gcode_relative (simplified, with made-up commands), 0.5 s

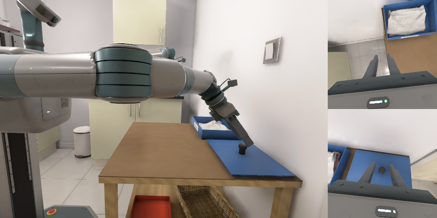R 864 -106 68, 64 0 -77, 0 -100 0, 52. L 658 379 182, 28 0 -96, 0 -100 0, 32. Base. Camera 553 -689 278, 2 98 -18, 100 -1 4

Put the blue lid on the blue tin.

T1 G91 G1 X-0.1 Y0.0 Z-20.8 A-0.2 B0.2 C0.0 S52.3
